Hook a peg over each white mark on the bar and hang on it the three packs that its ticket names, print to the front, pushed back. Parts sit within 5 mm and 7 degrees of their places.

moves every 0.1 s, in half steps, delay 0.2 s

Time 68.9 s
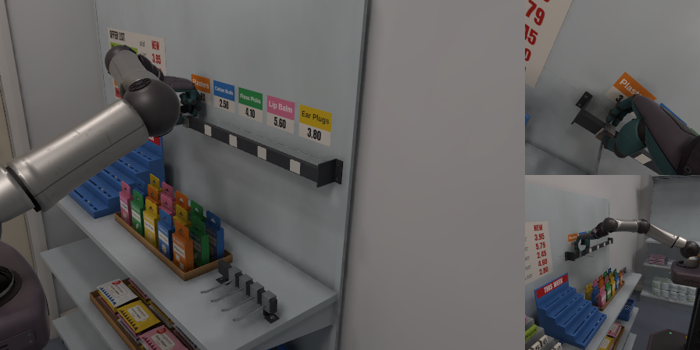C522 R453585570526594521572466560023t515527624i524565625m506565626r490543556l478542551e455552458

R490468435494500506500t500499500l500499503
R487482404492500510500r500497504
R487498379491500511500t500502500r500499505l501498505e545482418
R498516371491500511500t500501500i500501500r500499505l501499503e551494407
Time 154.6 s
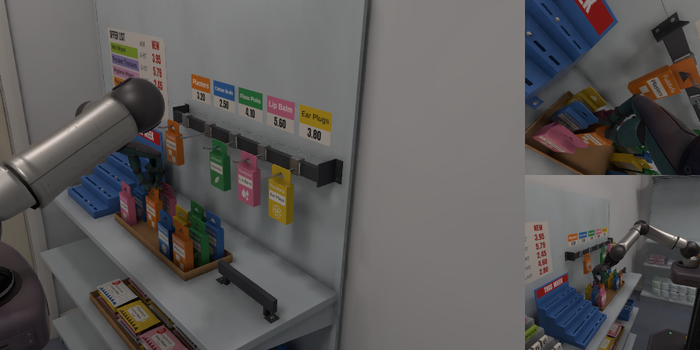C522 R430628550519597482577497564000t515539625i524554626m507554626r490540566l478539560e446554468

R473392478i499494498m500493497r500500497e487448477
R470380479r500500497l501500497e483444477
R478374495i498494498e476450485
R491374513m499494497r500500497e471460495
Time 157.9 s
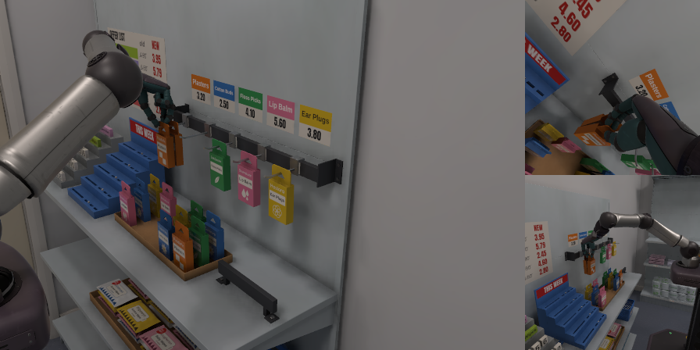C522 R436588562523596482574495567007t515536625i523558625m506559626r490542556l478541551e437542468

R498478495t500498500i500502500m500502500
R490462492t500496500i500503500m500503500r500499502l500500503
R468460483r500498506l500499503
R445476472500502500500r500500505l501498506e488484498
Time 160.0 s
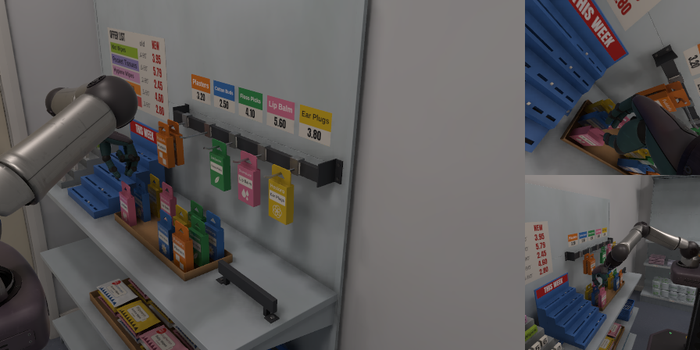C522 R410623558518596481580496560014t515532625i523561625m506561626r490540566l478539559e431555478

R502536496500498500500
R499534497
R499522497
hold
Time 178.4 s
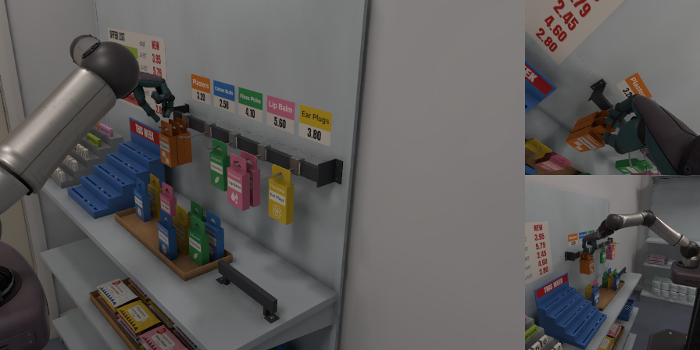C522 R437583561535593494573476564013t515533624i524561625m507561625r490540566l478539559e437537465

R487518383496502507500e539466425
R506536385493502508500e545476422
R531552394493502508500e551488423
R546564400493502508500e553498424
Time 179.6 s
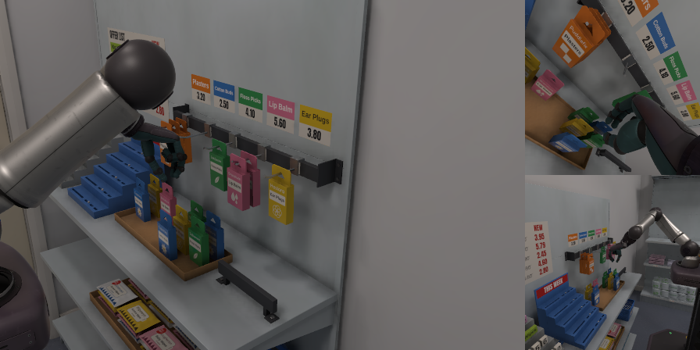C522 R451607512523596485576492564014t515532624i524561625m507561625r490540566l478539559e459532426

R559564484
R543548492
R525526496499500502500
R510510499
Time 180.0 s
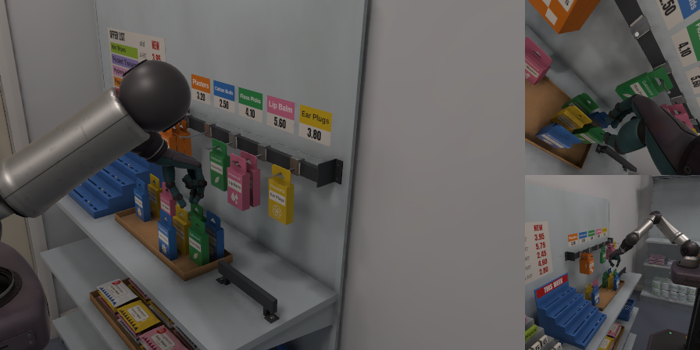C522 R462620507519597483577496563014t515532624i524561625m507561625r490540566l478539559e465538420

hold
hold
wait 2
R498514499501498498500
R498528499501496498500e510518508
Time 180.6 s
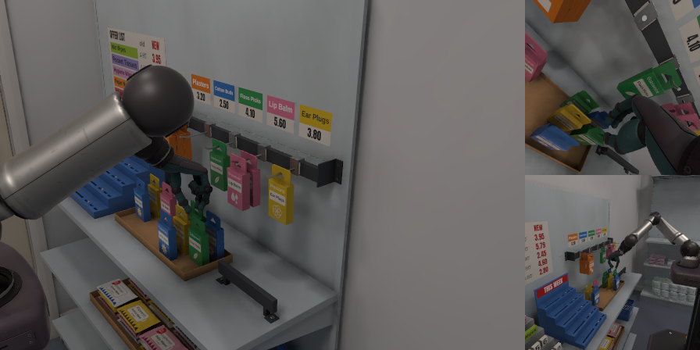C522 R465622507519597482577497563014t515532624i524561625m507561625r490540566l478539559e466540420

R498538499e513524509
R498536499
R499524497500498500500
R499512497
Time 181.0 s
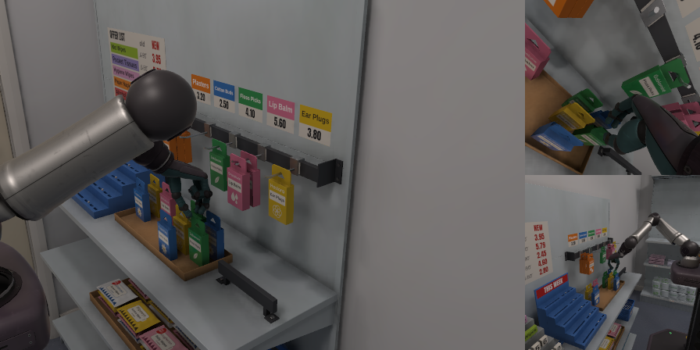C522 R464626507519597483576496565014t515532624i524561625m507561625r490540566l478539559e468542421

hold
Rt500506500i500495500m500495500
hold
Ri500495500m500494500
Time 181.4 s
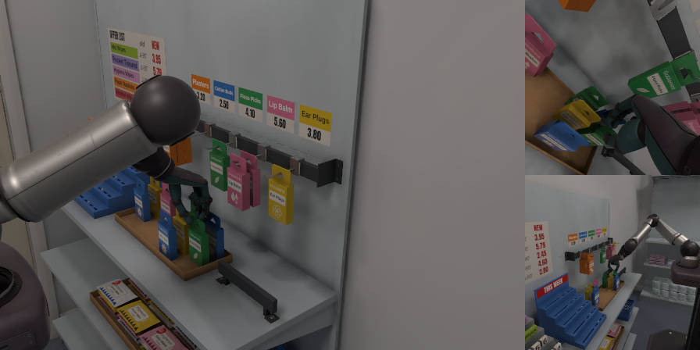C522 R464630507520597483576496565014t515532624i524561625m507561625r490540566l478539559e468544422

Rt500505500i500494500m500494500
Rt500505500i500495500m500494500
Ri500495500
Rt500504498i499498499m499498498
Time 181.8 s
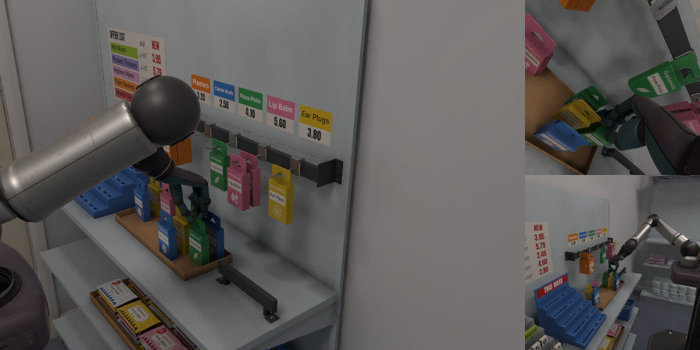C522 R464630507520597483576496565002t515538625i524556626m507555626r490540566l478539559e468544422

Rt501509496i498497498m499497497r500501498l501500498
R499496497t501513494i498496497m499495496r500500497
R499478497t501512496l501500497
R497456496i499494498r500500497
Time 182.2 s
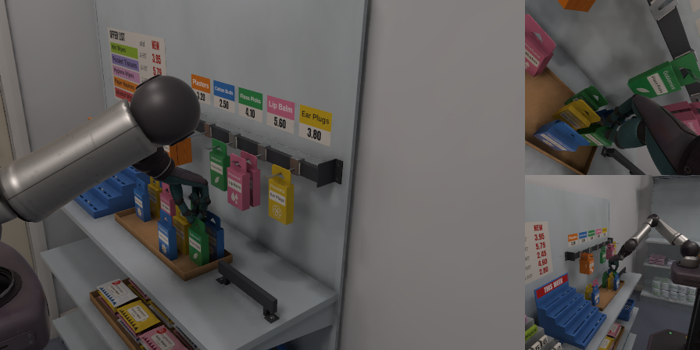C522 R465630507520597483576496565000t515539625i524553626m506553625r490540566l479539559e468544422

R491430491r500500497l501500497e483464477
R483410486500502500500r500500497e478456470
R474390481e470448463
R472380485500502500500r500500497l500500498e465446465
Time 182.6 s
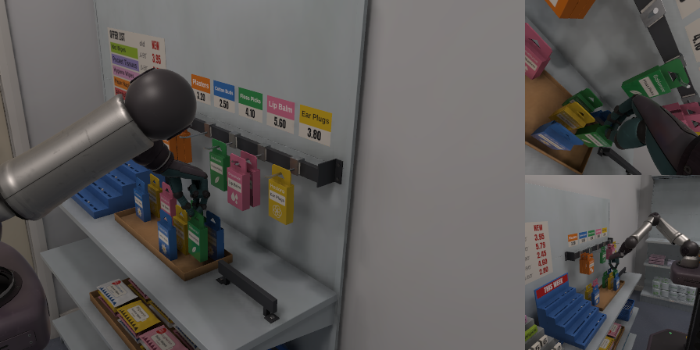C522 R464624506520597483576496565000t515540624i524554625m506553625r490540562l479539556e467540419

R478374502e466452479
R487376523500502500500e469462499
R499388538r500501498l500501499e475472516
R510406544e481482526
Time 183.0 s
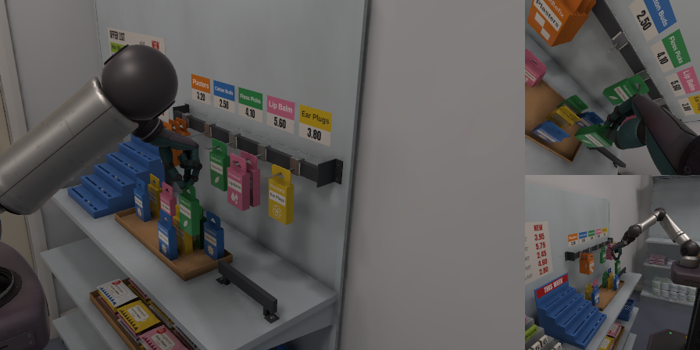C522 R460604504520597483576496564000t515540624i524553625m506553625r491540559l479539553e461531413

R518436542e491494529
R524462536r499501499l500501499e496502528
R518484521e501506519
hold
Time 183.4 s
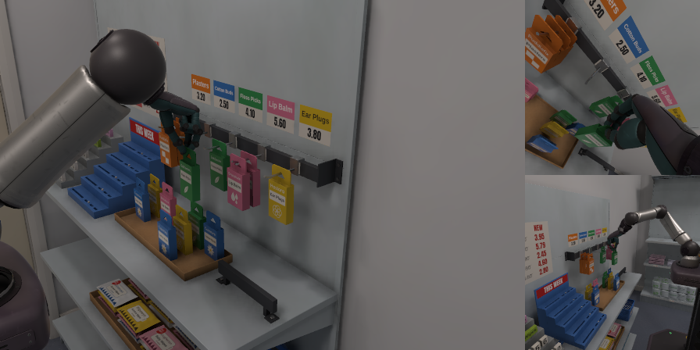C522 R461587512519597483577496564000t515540624i524553625m506553625r491541557l479540552e458527417

R502498501m500495498r500502499l500501499
hold
hold
hold
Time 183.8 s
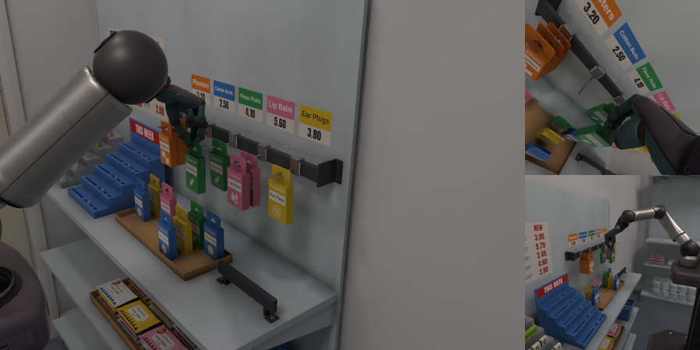C522 R464585515519597482577496564000t515540624i524553625m506553625r490542556l478541551e458528419

R505498503502498496500
R512498511505494496500
R517498514
R521500516
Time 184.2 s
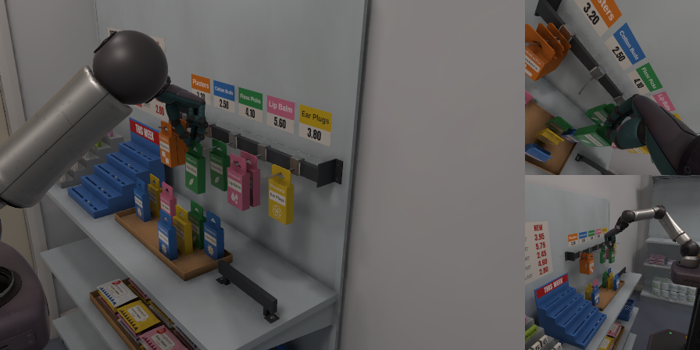C522 R464585515520596483577496564000t515540624i524553625m507553625r490543556l478542551e458528419

R521504516
R521506516
R519510515
R517510511t501508497i499496498m499496498
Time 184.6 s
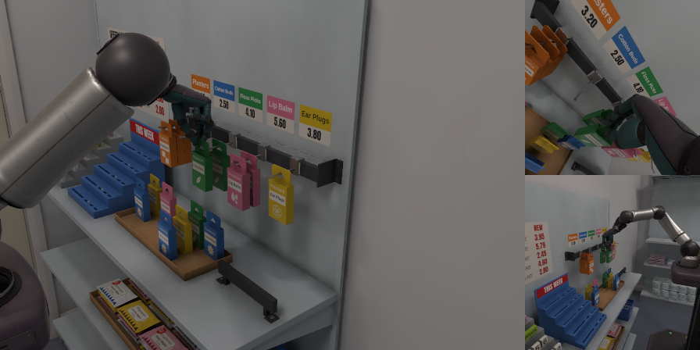C522 R467586518522596485575494566000t515540624i524553625m507553625r490543556l478542551e459529420

R510506508t500503499i500499499m500499499e510514508
R506502501t500499500i500501500m500501500e508510502
Rt500497500i500503500m500503500
Rt500496500i500504500m500504500
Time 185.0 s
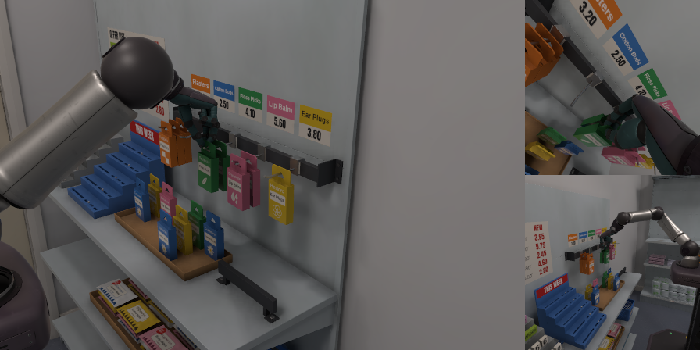C522 R470587521522596485575494566000t515540624i524554625m507554625r490543556l478542551e460531422

hold
Rr500499502l500499501
Rr500497503l501498505
Rr500498506l500499504
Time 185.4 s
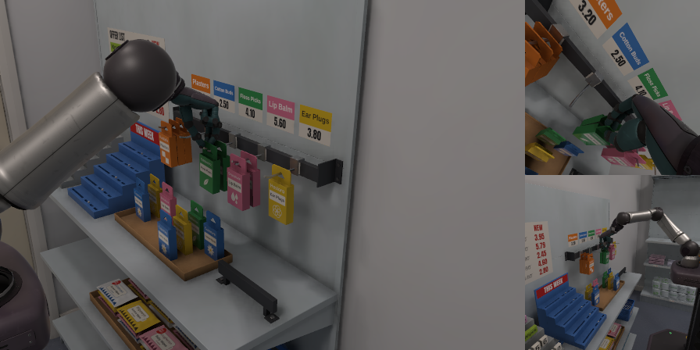C522 R471588521522596485575493566006t515536624i524558625m507558625r490543556l478542551e460532422

Rl500499503
Rr500500504l500500502
Rm499500500r500500504
Rr500500502l500500502
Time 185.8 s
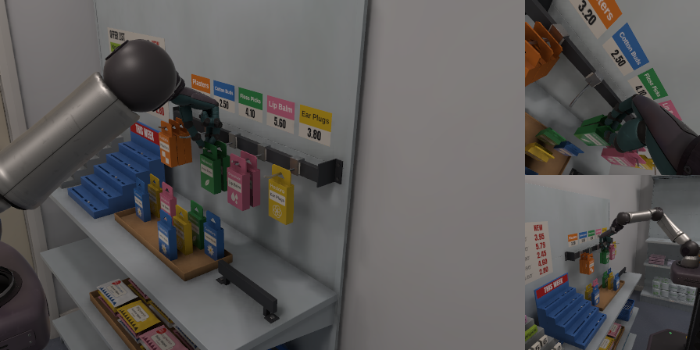C522 R471588521522596485575493566007t515536624i524558625m507558626r490541561l478540555e460532422

Rr500500502
Rr500500502l500500502
R497488496t500497500i500502500m500502500
R496470495
R481462489t500497500i500503500m500503500l501500501
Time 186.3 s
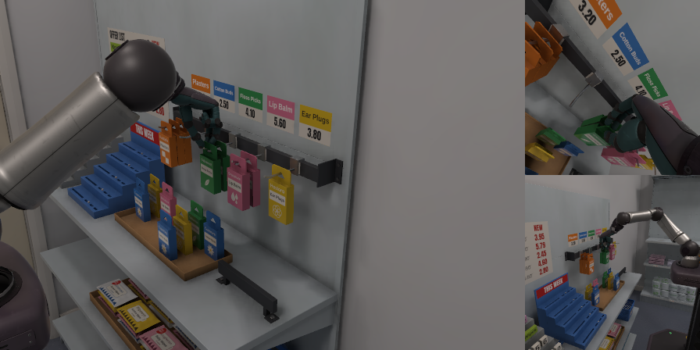C522 R471588521522596485575493566008t515536624i524558625m506558626r490540565l478540557e460532422

R458468477e484480487
R433494468500502500500e486482488
R418526462499504502500l500499501e488486493
R420560467e494496511
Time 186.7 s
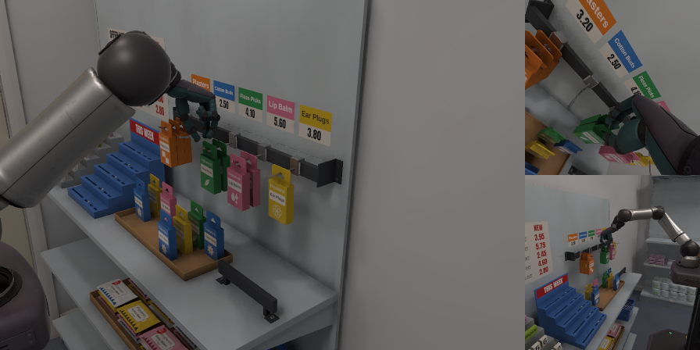C522 R468583520522596485575493566013t515533624i524561625m506561626r490540566l479540559e458529421

R436590476497506501500e502508526
R449610485496506503500e510522540
R456620492498506504500e513532551
R460620494498504504500e515538556
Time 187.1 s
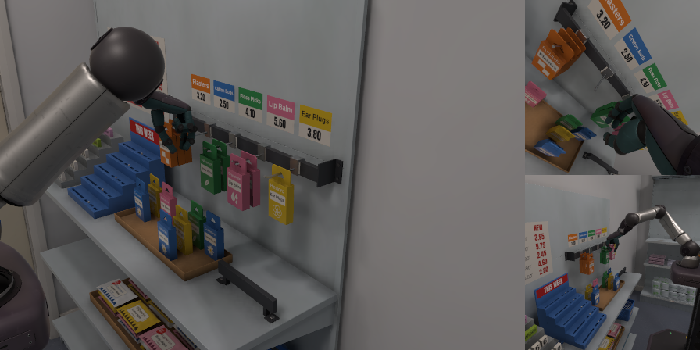C522 R455591514521596484576494564014t515532624i524561625m506562626r490540566l478539560e457528421

R463614496499504502500e513542560
R469598499e510542556
R476576503500502500500e506536547
R485548503500502500500
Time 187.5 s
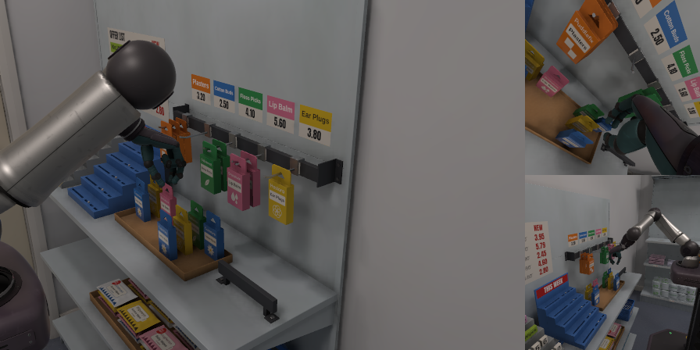C522 R448612514519597482579496562014t515532624i524561625m506562626r490540566l478539560e459533430

R493524501
hold
hold
hold
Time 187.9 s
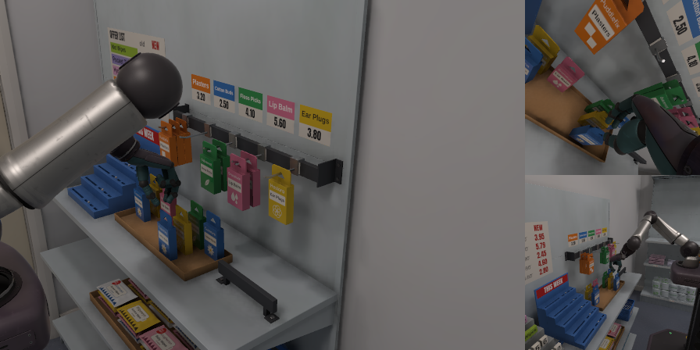C522 R445622514519596481579496561014t515532624i524561625m506562626r490540566l478539560e460538437

hold
R501512498
R501528498500498500500
R501538498
R498536499
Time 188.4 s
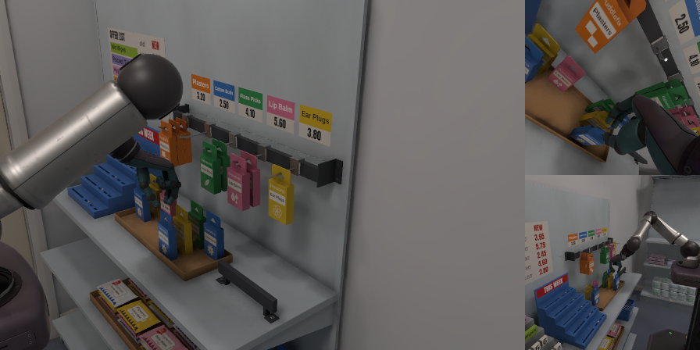C522 R445624514519596481579496561014t515532624i524561625m506562626r490540566l478539560e460538437

R499524497
hold
hold
Rt500505500i500495500m500495500
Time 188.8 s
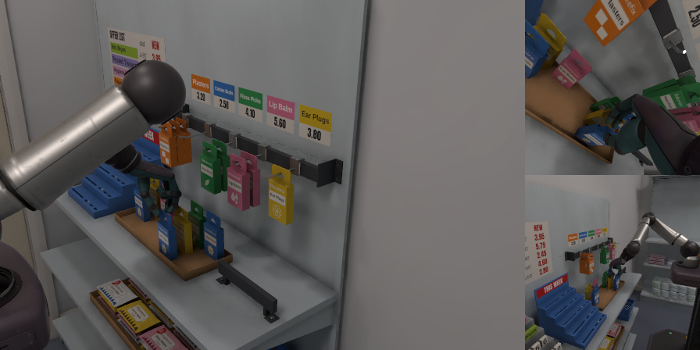C522 R445629515519596481579497561014t515532624i524561625m506562626r490540566l478539560e461541439

hold
Ri500495500m500494500
Rt500504500i499495500m500494500
Rt500504500i500495500m500494500
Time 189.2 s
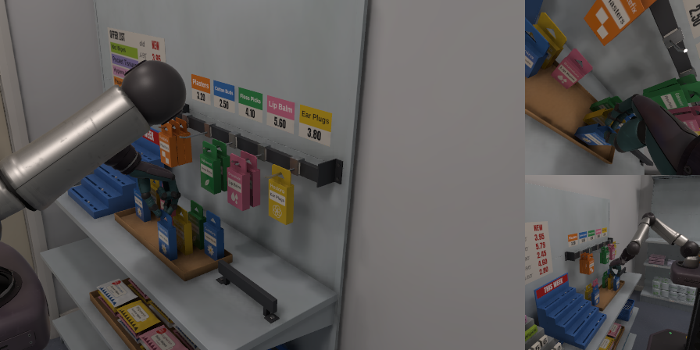C522 R445630514519596481579497561006t515536624i524557625m506557626r490540566l478539560e461541439

Rt500504500i500495500
Rt500502499i500499499m500498498
Rt501506498i499498499m500497498r500500499l501500499
Rt501511496i498497498m500495497r500500497l501500497
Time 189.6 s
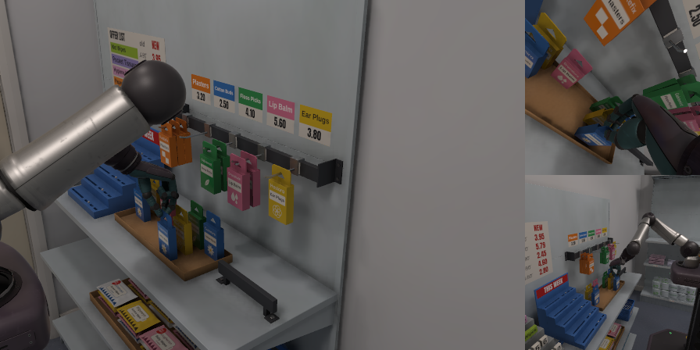C522 R445629514519596481579496561000t515538625i524553626m506553626r490540566l478539560e461541439

Rt501511496i498495498
R499496497t501511496i499494498m499494497r500500497l501500497
R499480497r500500497l501500497e502498492
R499458497r500500497e500486484
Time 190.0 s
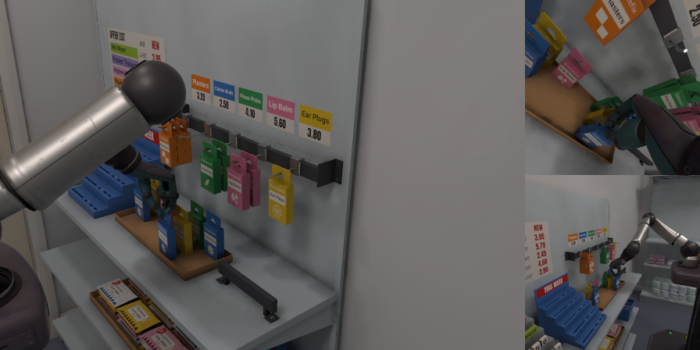C522 R445630514519596481579497561000t515540624i523553625m507553625r490540564l479539557e461541439

R500434500r500500497l500500498e494472474
R499414502502498501500r500500497l500500498e487462470
R493398512e480460478
R488388525500498500500r500501497l500501498e476462489
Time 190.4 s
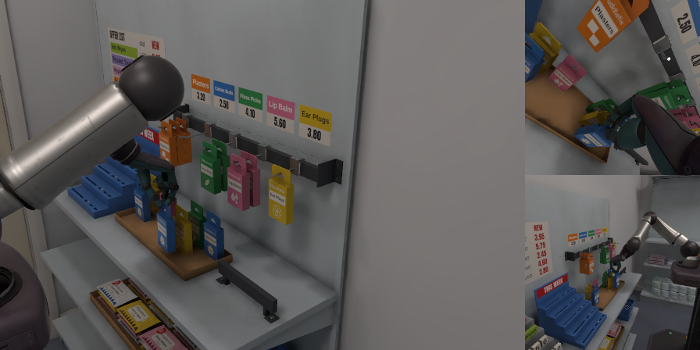C522 R445622515519596482579496562000t515540624i524553625m506552625r491540560l479539554e460539437

R483384539e470466504
R481386547500498500500e468470512
R485392549500498500500e469476519
R491400550r499501499l500501499e473482524
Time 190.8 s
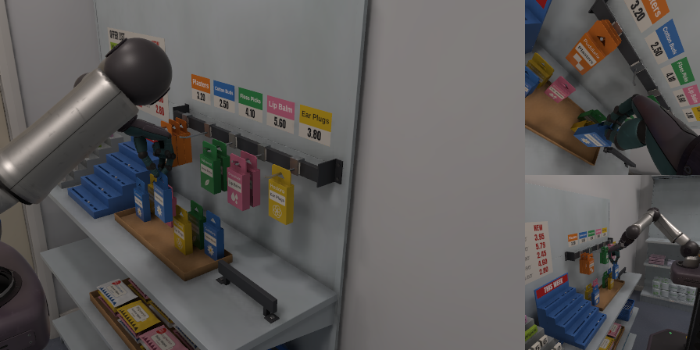C522 R443603520519597482578496562000t515540624i524553625m506552625r491541557l479540552e457532434

R506424551500498500500e480494528
R520448550e488504530
R530472546e494512527
R530484537r500502499l500501500e499514522
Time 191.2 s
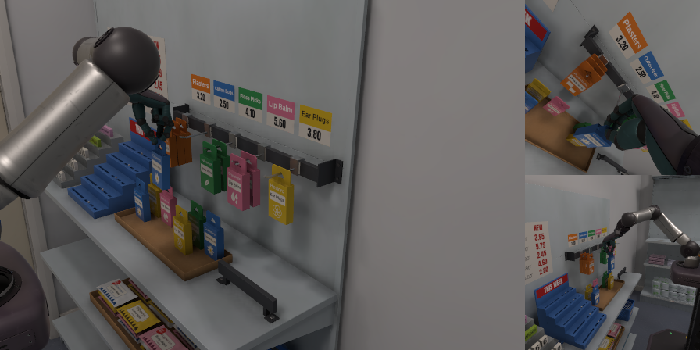C522 R442588529519597482577497563000t515540624i524553625m506552625r490542556l478541551e452529438

R520492522
hold
hold
hold
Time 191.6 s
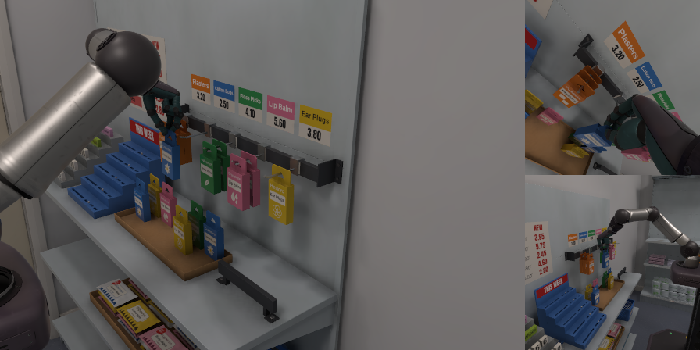C522 R447585535519597482577497563000t515540624i524553625m506552625r490543556l478542551e451531442

hold
R505500503502496496500
R510500508503492495500
R517500511503492495500
R518500512503494495500
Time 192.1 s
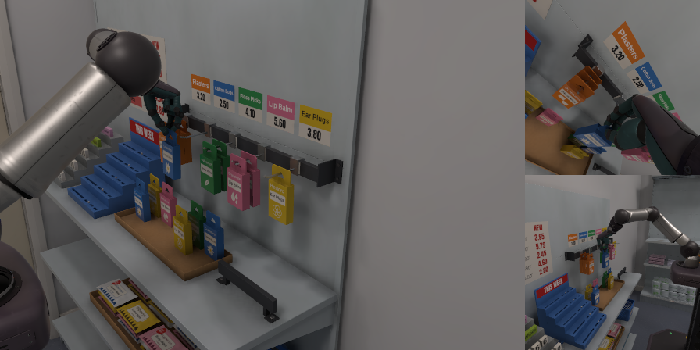C522 R447585536520596482577496564000t515540624i524553625m506552625r490543556l478542551e451531443

R520502513
R521504516
R523506517
R524506518
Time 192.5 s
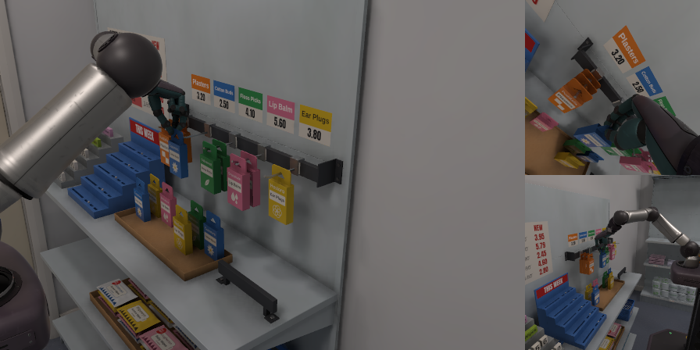C522 R450586538523596484574493567000t515540624i524553625m506552625r490543556l478542551e451532443

R528504520e506518515
R530504521e506520517
R530504521e506520517
R526502519t500508497i499496498m500496498
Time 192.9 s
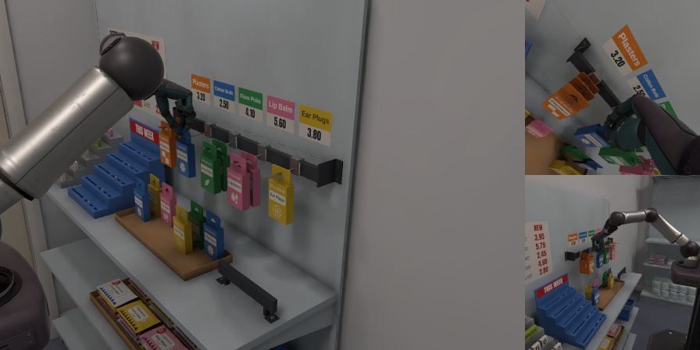C522 R454587542523596485574493567000t515540624i524553625m506552625r490543556l478542551e452534445

R517500511t500503499i500499499m500499499
R510498503t500499500i500501500m500501500
R503498499t500497500i500503500m500503500
Rt500497500i500503500m500503500
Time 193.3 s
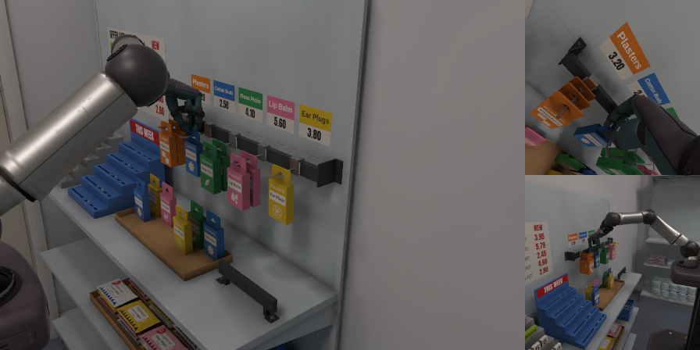C522 R459588546523596484574493567000t515539624i524553625m506553625r490543556l478542551e452536448

Ri500503500
Ri500503500m500503500r500498502l500499502
Rr500499504l500499503
Rr500498507l501498506
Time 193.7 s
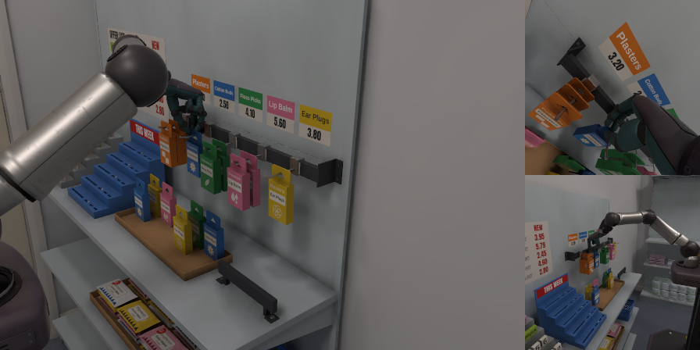C522 R459588546523596485574493567005t515536624i524556625m506556625r490543556l478542551e452536448

hold
Rm500501500r500499504
Rl500500502
Rm500502500
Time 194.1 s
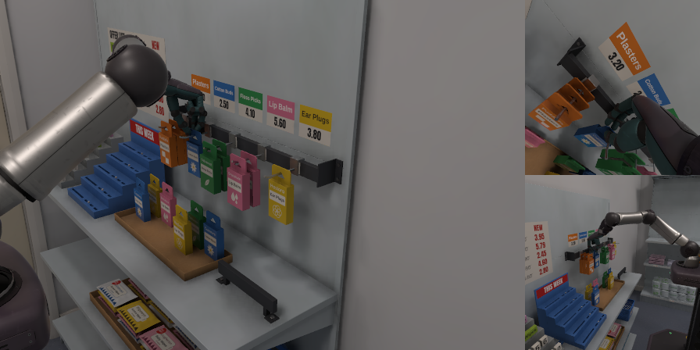C522 R459588546523596485574493567007t515536624i524558625m506557625r490541562l479540556e452536448

Rr500500501
hold
hold
R498478495t500497500i500502500m501504501r500500501l501499501
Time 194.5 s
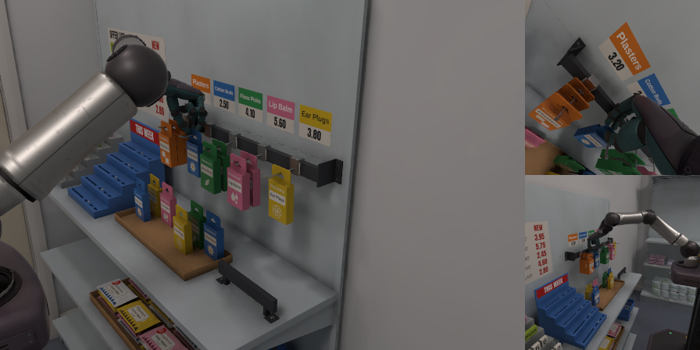C522 R459588546523596485574493567007t515536624i524558625m506558625r490541564l478540558e452536448

R494462490i500503500m501505501
R479460472t500497500r500499501
R460472448499502502500m500501500r500499501e497474469
R441488424e500470454
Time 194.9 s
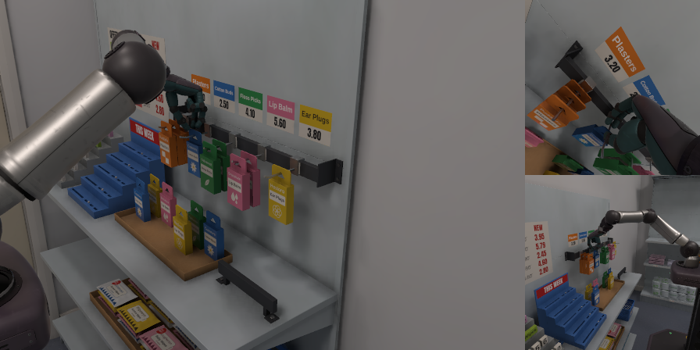C522 R459584546523596485574493567012t515534624i524560625m507562626r490541565l479539559e452535447

R430504411499502502500m499499499r500500501e501468448
R437530411499504502500e505476450
R454558418m500499500e511490460
R476588432498504504500l500500501e519508474
